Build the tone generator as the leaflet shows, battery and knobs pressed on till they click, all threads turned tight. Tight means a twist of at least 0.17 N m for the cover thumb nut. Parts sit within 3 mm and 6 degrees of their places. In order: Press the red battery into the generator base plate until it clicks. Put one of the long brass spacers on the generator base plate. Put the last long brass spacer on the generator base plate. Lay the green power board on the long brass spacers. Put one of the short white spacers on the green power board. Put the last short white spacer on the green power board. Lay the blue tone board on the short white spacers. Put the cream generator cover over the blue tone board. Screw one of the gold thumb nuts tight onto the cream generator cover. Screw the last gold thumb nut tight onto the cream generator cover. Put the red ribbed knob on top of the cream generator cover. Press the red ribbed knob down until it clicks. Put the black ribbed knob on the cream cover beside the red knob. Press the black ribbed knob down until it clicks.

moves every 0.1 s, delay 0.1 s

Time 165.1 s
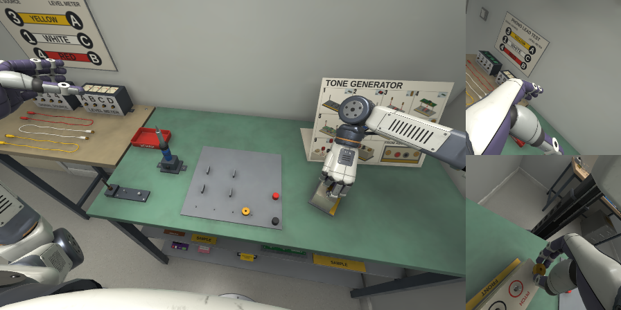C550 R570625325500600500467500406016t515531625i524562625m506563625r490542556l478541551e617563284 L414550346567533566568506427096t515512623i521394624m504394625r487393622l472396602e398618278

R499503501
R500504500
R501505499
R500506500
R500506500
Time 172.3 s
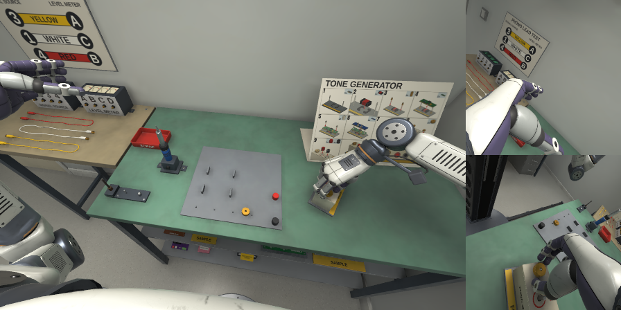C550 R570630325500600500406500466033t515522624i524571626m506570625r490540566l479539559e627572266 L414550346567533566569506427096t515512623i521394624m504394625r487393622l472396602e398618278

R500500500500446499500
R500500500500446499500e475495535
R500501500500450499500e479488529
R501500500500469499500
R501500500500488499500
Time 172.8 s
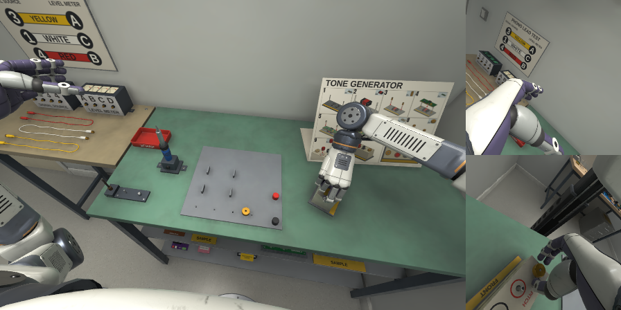C550 R569629325499600500472500404033t515522624i524571626m506570625r490540566l479539559e616569284 L414550346567533566569506427096t515512623i521394624m504394625r487393622l472396602e398618278

hold
hold
Rt500501500i500498500m500499500
Rt500505500i500494500m500495500
R500501500i500494500
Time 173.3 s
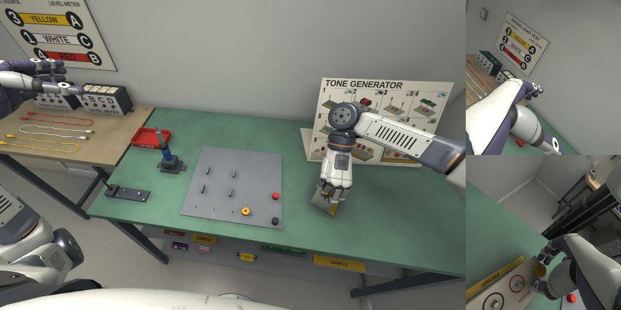C550 R570629325500600500483500401033t515522624i523571626m506570625r490540566l479539559e614568286 L414550346567533566568506427096t515512623i521394624m504394625r487393622l472396602e398618278

Rt500505500i500494500m500495500
Rt500504500i500494500m500495500
Rt500504500i500494500m500495500
Rt500501500i500498500m500499500
Rt501508498i499495498m500497498r500500499
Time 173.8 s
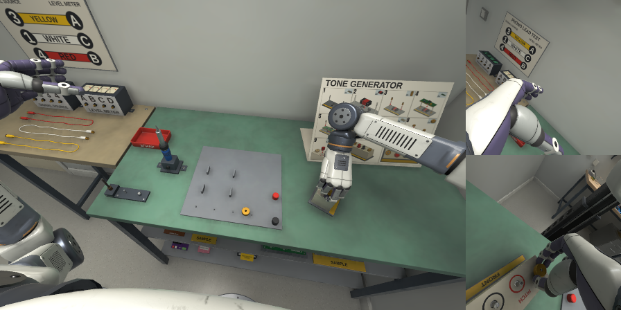C550 R570630325500600500483500402019t515528625i524562626m506563626r490540566l479539559e615568286 L414550346567533566568506427096t515512623i521394624m504394625r487393622l472396602e398618278

Rt502516495i499492497m500493497r500500497l501501498
Rt502521493i498489496m499490496
R500500500500502500500m499490496r500500497l501500497
R500500500500510500500t502520493i498488496m499489496r500500497l500500498e503496498
R500500500500520500500r500500497l500500498
R500500500500535500500m500490496r500500497l500500498
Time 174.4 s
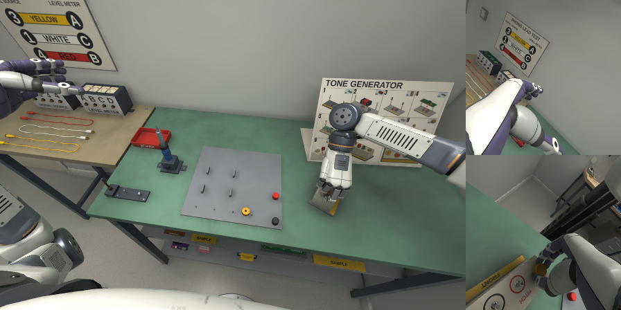C550 R570630325500600500477500403016t515531624i524561626m505562625r490540562l479539556e615568285 L414550346567533566568506427096t515512623i521394624m504394625r487393622l472396602e398618278

R500500500500547500500
R500500500500552500500r500500497l500501498
R500500500500553500500e525497463
R500500500501554500500
R500500501501554500500r499501498l500501498
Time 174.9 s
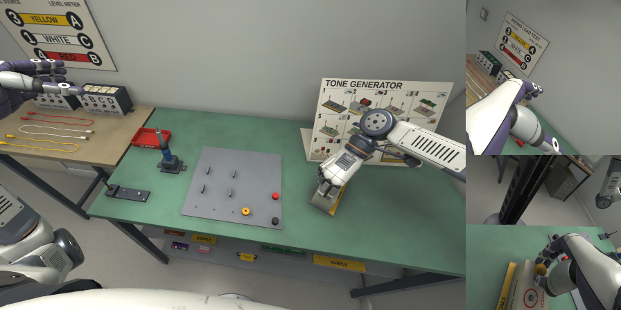C550 R570630325500600499415500448016t515531624i525561626m506562625r491540558l479540553e625568272 L414550346567533566568506427096t515512623i521394624m504394625r487393622l472396602e398618278

R501500501501554500500
R501500501500552500500
R501500501501548501500r500502499e513487466
R501500501501543500500
R501500501501540500500
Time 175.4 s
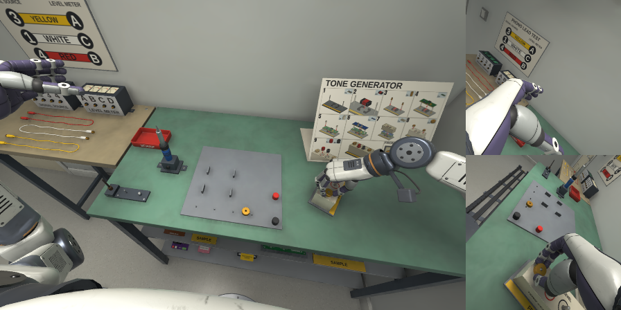C550 R570630325500600500407500538016t515531624i525561626m506562625r490542556l478541551e635564251 L414550346567533566568506427096t515512623i521394624m504394625r487393622l472396602e398618278

R501500501500538500500
R501500500500537500500e501505490
R501500500500538499500
R501500501500539499500e498515500
R501500501500541500500
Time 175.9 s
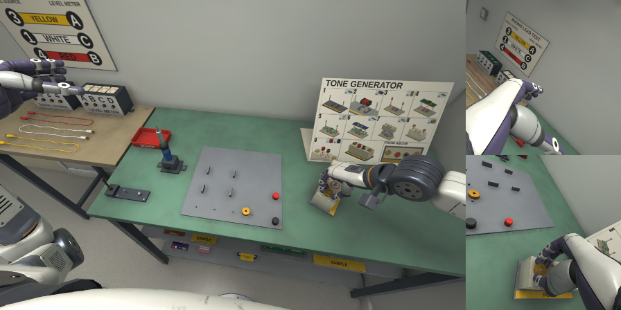C550 R570630325500600500452500588016t516531624i525561626m506562625r490543556l478541551e636564244 L414550346567533566568506427096t515512623i521394624m504394625r487393622l472396602e398618278

R501500501500546500500
R501500501500551500500
R501500501500554500500e482524539
R501500501500552499500
R501500501500536499500
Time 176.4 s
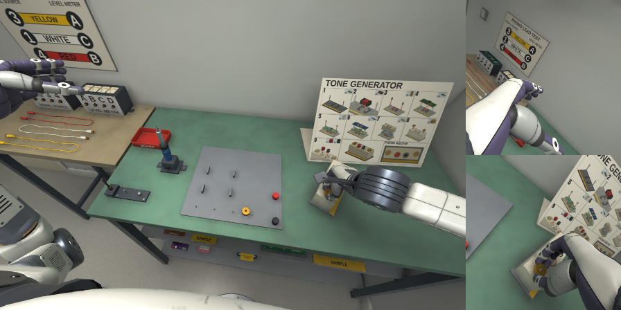C550 R570630325499600500534501594016t516530624i525561626m506562625r490543556l478541551e631575255 L414550346567533566568506427096t515512623i521394624m504394625r487393622l472396602e398618278

R501500500500516499500
hold
R501500500
hold
R501499500t501513497i498493498m500494498
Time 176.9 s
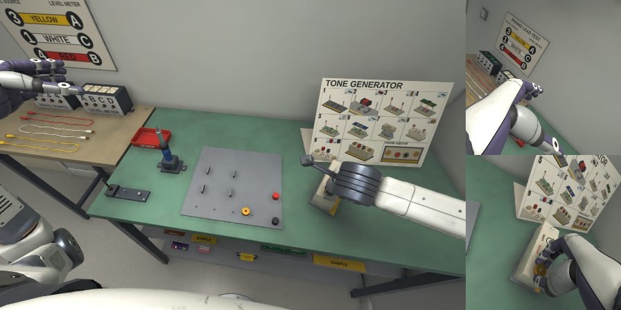C550 R570630325500600500562500579016t515530624i524560625m506561625r490543556l478541551e626580263 L414550346567533566568506427096t515512623i521394624m504394625r487393622l472396602e398618278

Rt500502500i500499500m500499500
R501499500t500498500i500502500m500502500
Rt500497500i500504500m500504500
R500499500500497500500t500493499i500510499m500508499r500499501l500499501
R500500500500488500500t500493500i500510500m500507500r500497503l501498503
R500500500500475500500t500497500i500506500r500498506l501498505
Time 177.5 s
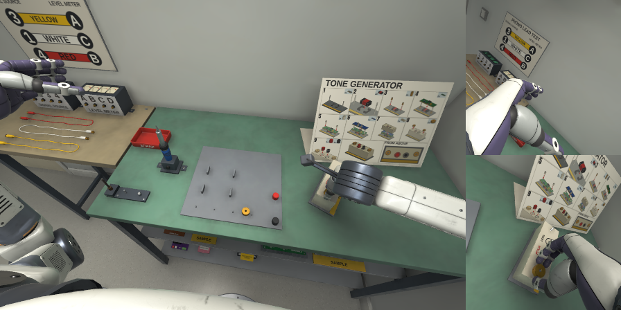C550 R570629325500600500561500580026t515525624i524565625m506566625r490542556l478541551e627579263 L414550346567533566568506427096t515512623i521394624m504394625r487393622l472396602e398618278

R500500499499461500500t500501500i499501500
R500500499499451500500r500500503
R500500499500447501500r500500502l500500502e517472464
R500500500500448501500r500500502e513469475
R500499500501455501500r500500502l500500502e508471487
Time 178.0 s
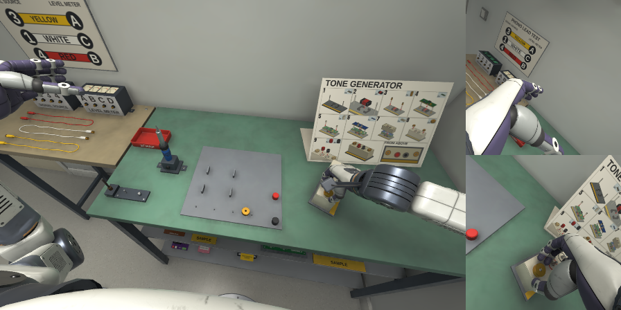C550 R570630325501600499496501600033t515523624i524571625m506570625r490540562l479539556e634570248 L414550346567533566568506427096t515512623i521394624m504394625r487393622l472396602e398618278

R500499501501462501500r500500502e504477497
R501500501500464501500r500500502l500500502
R501500501500464501500r500500502
R500500501500465501500e498496511
R500499501500463500500
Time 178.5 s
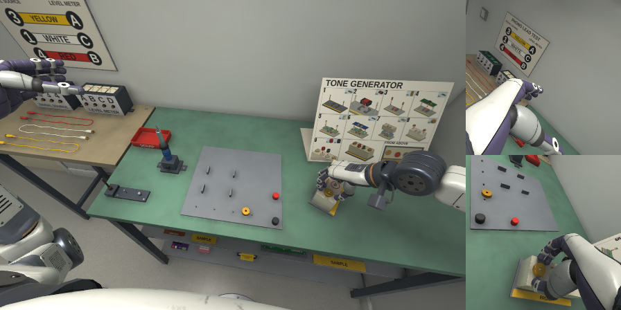C550 R570630325501600500431501572033t515523624i524571625m506570625r490540566l478539559e636560246 L414550346567533566568506427096t515512623i521394624m504394625r487393622l472396602e398618278

R499499500500458500500
R499500499500453501500
R499500500500450501500
R499500500500448500500e483507540
R499500501500447500500
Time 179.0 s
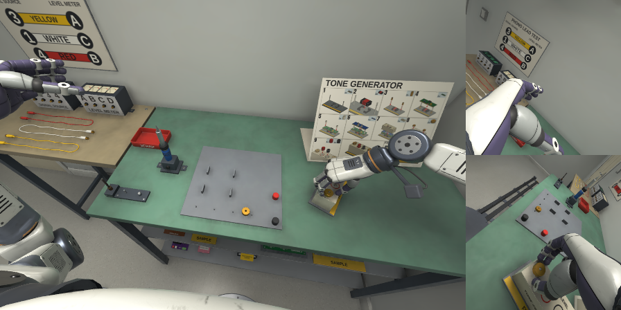C550 R570629325500600500400500505033t515523624i524571625m506570625r490540566l478539560e632563258 L414550346567533566568506427096t515512623i521394624m504394625r487393622l472396602e398618278

R500500501500446500500e476503544
R500501500500446499500
R500500500500446499500e474499538
R500500500500446499500
R501500500500450499500
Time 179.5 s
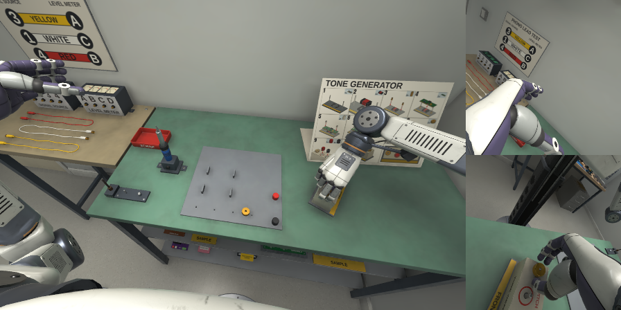C550 R570630325499600500439500421033t515523624i524571625m506570625r490540566l478539560e621564279 L414550346567533566569506427096t515512623i521394624m504394625r487393622l472396602e398618278

R500501500500467499500e486496516
hold
R501500500500498499500
hold
hold
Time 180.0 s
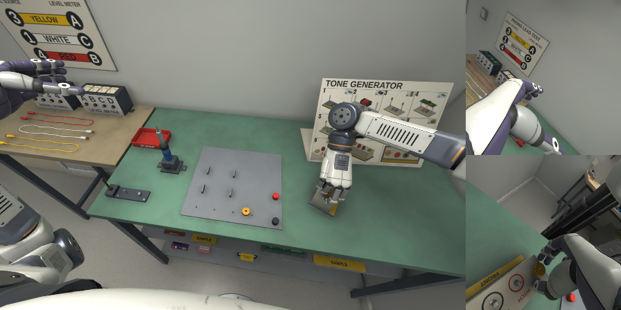C550 R570630325499600500482500402033t515523624i524571625m506570625r490540566l478539560e615563287 L414550346567533566568506427096t515512623i521394624m504394625r487393622l472396602e398618278

R500501500t500504500i500495500m501495500
R501501499
R501501499t500504500i500495500m500495500
Rt500503500i500495500m500495500
Rt500503500i500495500m500495500
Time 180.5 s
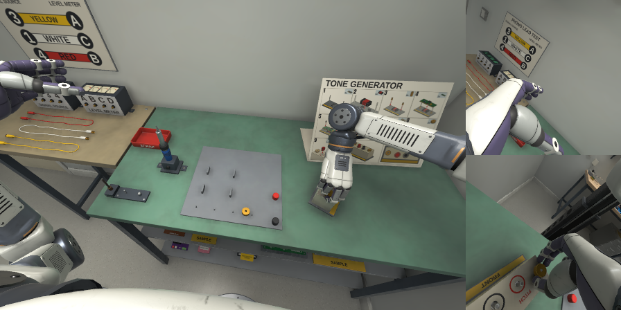C550 R570630325500600500482500402024t515527624i524566625m507565625r490540566l478539560e615563287 L414550346567533566568506427096t515512623i521394624m504394625r487393622l472396602e398618278

Rt500504500i500495500m500499500
Rt500499500i500499500m500499499
Rt500507498i499497499m499495498r500500499l501500499
Rt501514496i499494498m499492497r500500497l501500497
R500500500500501500500t501515496i499493497m500492497
R500500500500509500500i499493497m500492497r500500497l501500497
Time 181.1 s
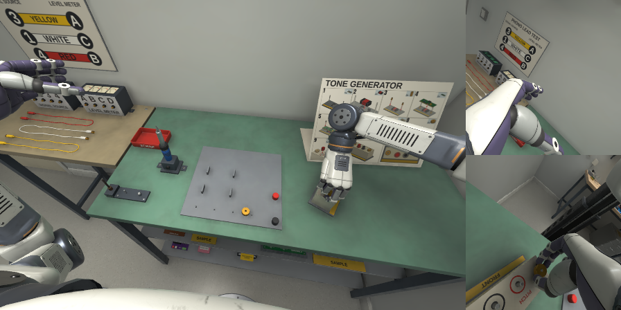C550 R570630325500600500482500402017t516530624i524561625m506563625r490540564l479539558e615563287 L414550346567533566568506427096t515512623i521394624m504394625r487393622l472396602e398618278

R500500500500521500500i499493498r500500497
R500500500500535500500r500500497l501501498
R500500501500547500500r500500497l500500498e521501474
R500500501501552500500
R500500501501553500500t501515495i498492497m500490496r500501497l500500498
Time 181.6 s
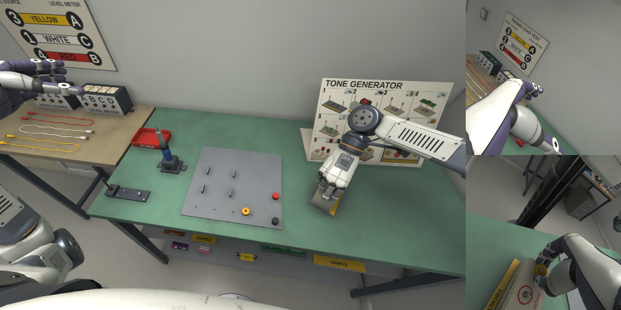C550 R570630325500600499433500426017t516530624i524561625m506563625r490540560l479539554e620564280 L414550346567533566568507427096t515512623i521394624m504394625r487393622l472396602e398618278

R500500501501554500500t501517495i498491497m499489496l500501498e525496458
R501500501500555501500t501519494i498490497m499488496
R501500502501554501500m499488495r499501499l500501499
R501500502501553500500r499501499l500501499
R501500502501547500500i498489496e512489468
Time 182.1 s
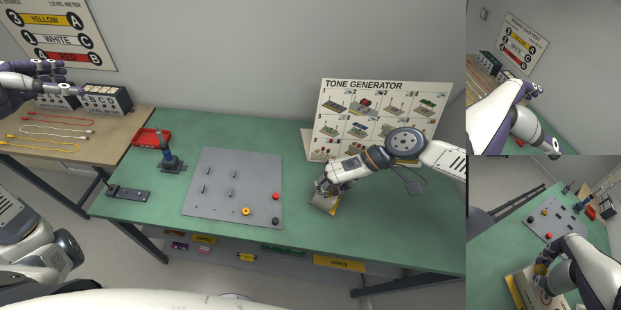C550 R570630325500600499401500513016t516531624i524561625m506563626r490541557l479541552e632563259 L414550346567533566568506427096t515512623i521394624m504394625r487393622l472396602e398618278

R502500502501542500500
R502500502501539499500t500518494r500501499l500501499
R502500501501537499500
R502500501501535500500e502507487
R502501501500537500500e500516491
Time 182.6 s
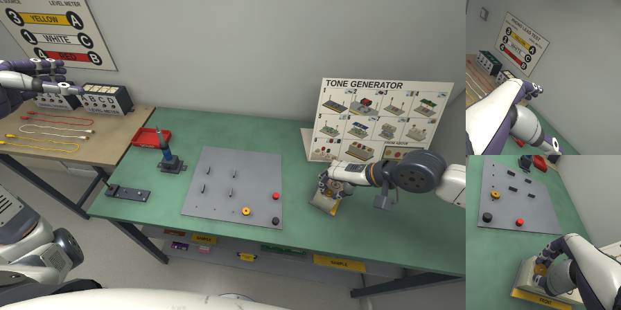C550 R570630325500600500434500575016t516531624i524561625m506563625r490542556l478542551e636559247 L414550346567533566568506427096t515512623i521394624m504394625r487393622l472396602e398618278

R501501501500540499500e498523496
R502500501500542499500
R502500501501546499500
R502500501501550499500
R501500501500553500500t499519494i498491497r500501500
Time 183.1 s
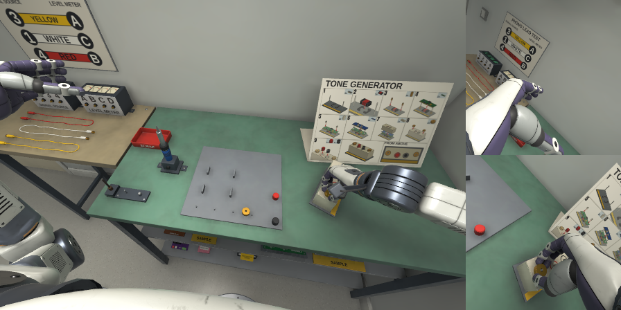C550 R570630325500600500503500600016t516531624i524560625m506562625r490542556l478542551e635569247 L414551346567533566568506427096t515512623i521394624m504394625r487393622l472396602e398618278

R501500501500554500500
R501500501500539499500e482518534
R501500500500519499500
Rt501517494i498494498m500490496
Rt501520493i498493497m500489496
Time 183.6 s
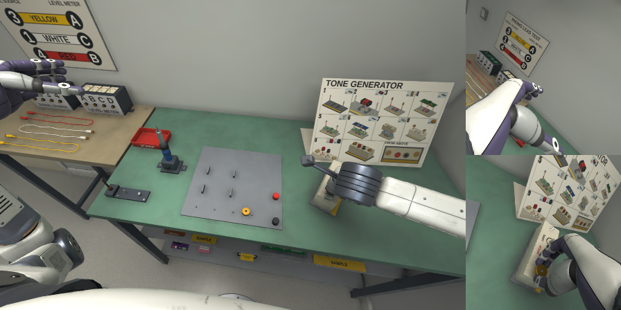C550 R570630325500600501562500578016t514530624i524559625m506562625r490543556l478542550e627579262 L414550346567533566568506427096t515512623i521394624m504394625r487393622l472396602e398618278

hold
Rt501513496i499495498m500493497
R501499499t500503499i500499500m500498499
R502498499t500498500i500501500m500501500
Rt500497500i500503500m500503500
R501499500500496500500t500494500i500508500m500507500r500499501l500500501
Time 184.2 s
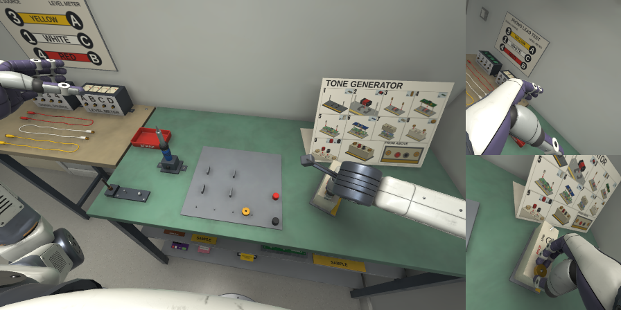C550 R570630325500600500562500578019t515528624i524561625m506563626r490543556l478542550e627579263 L414550346567533566568506427096t515512623i521394624m504394625r487393622l472396602e398618278

R500500500500488500500t500494500i500510500m500507500r500497503l500498504
R500501500499477500500t500496500i500507500r500498506l501497504
R500501499499462500500t500499500r500500505l501499503
R500500499500452500500t500501500r500500503l500500502
R500499499501448501500r500500502l500500502
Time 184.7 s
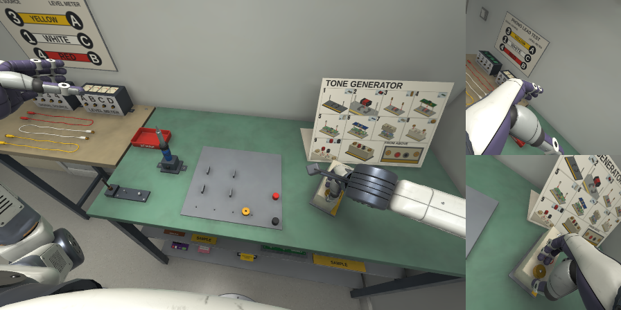C550 R570630325501600499535501594034t515522624i524571625m506571626r490541561l478540555e631575255 L414550346567533566568506427096t515512623i521394624m504394625r487393622l472396602e398618278

R500500499500449501500r500500502e511473475
R500500500500455501500r500500502l500500502e508471487
R500499501500461501500r500500502e504475498
R500499501500464501500r500500502l501500502e502480503
R501500501500465501500
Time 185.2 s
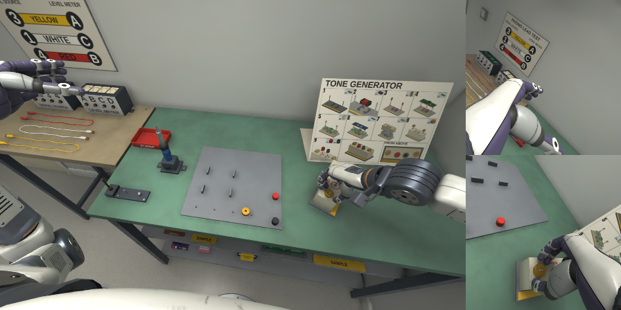C550 R570630325501600499453501588033t515523624i524571625m506571626r490541564l478540558e636562245 L414550346567533566568506427096t515512623i521394624m504394625r487393622l472396602e398618278

R501500501501465501500r500499501
R500501500500463500500l500500501
R499500500500459500500
R499500500500454501500
R499499500500451501500
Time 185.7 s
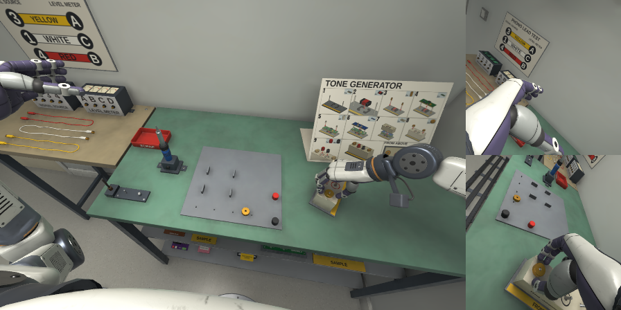C550 R570630325501600500409501541033t515523624i524571625m506571626r490540566l479539559e635560251 L414550346567533566568506427096t515512623i521394624m504394625r487393622l472396602e398618278

R499500500500448500500e484506540
R499500501500446500500
R500500501500447500500
R500500500500446500500e475503541
R500500499500446499500
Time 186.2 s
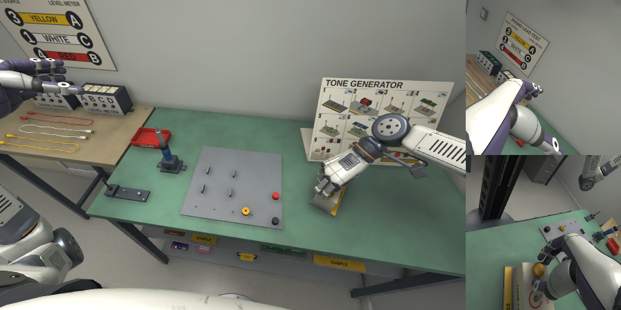C550 R570629325499600500412499453033t515523624i524571625m506571626r490540566l479540559e627564270 L414550346567533566568506427096t515512623i521394624m504394625r487393622l472396602e397618278

R500500500500446499500e473496537
R500500500500448499500
R501500501500463499500
hold
R501501500500496499500
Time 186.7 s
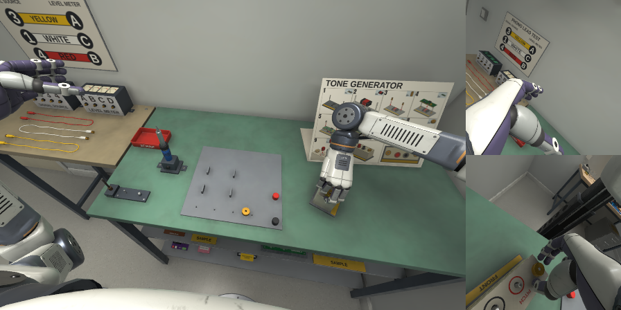C550 R570629325499600500479499402033t515523624i524571625m506571626r490540566l479540559e615563286 L414551346567533566569506427096t515512623i521394624m504394625r487393622l472396602e398618278

hold
hold
R501501499t500505500i500496500m500494499
hold
Ri500496500m500495500
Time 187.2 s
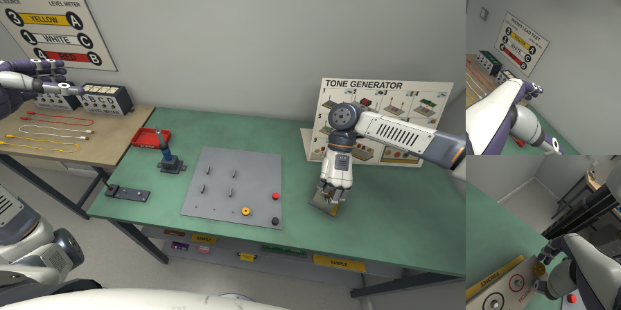C550 R570630325500600500483500401031t515524624i524570625m506569625r490540566l479540559e615563286 L414550346567533566568506427096t515512623i521394624m504394625r487393622l472396602e398618278

Rt500504500i500496500m500496500
Rt500504500i500496500m500496500
Rt500504500i500496500m501500500
Rt500499500i500496500
Ri500498500
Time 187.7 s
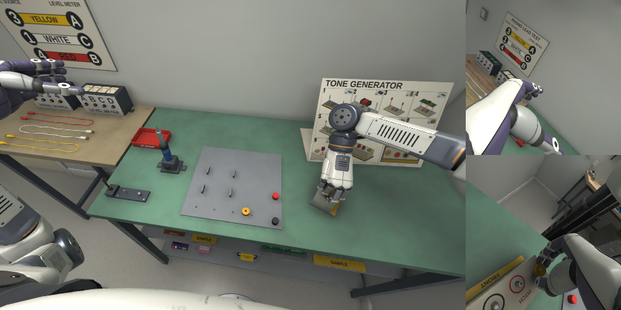C550 R570630325500600500483500402020t515529625i524564625m506564626r490540566l479540559e615563286 L414550346567533566568506427096t515512623i521394624m504394625r487393622l472396602e398618278

Rt501509498i499498499m499495498r500500499l500500499
R501500500500502500500t501516496i499494498m499492497r500500497l500500497
R501500500500510500500t501514496l501500497
R500500500500521500500t501514496i499493498m500492498r500500497
R500500500500535500500m500492497r500500497l501501498e514500484
R500500500501546500500t502514496r500500497l500500498
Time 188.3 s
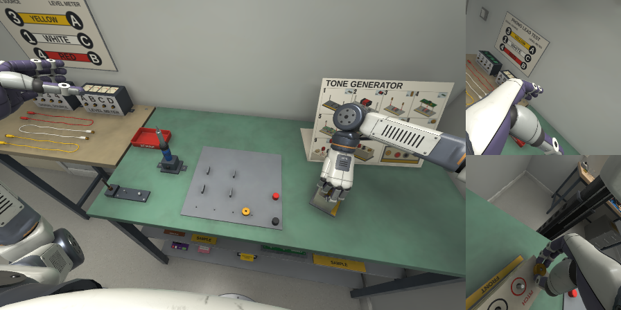C550 R571630325500600500469500405017t514531624i524562625m506563625r490540563l479540557e617564284 L414550346567533566568506427096t515512623i521394624m504394625r487393622l472396602e398618278

R500500500501552500500t502515496r500500497l500500498
R500500500500553500500t503517495i499492498m499491497r500500497l500500498e525500462
R500500500500554500500t503519493i498491497m499490496l500501498
R500500500500553500500t503520493r500501498l500501498
R500500500501553501500l500501498e520491457
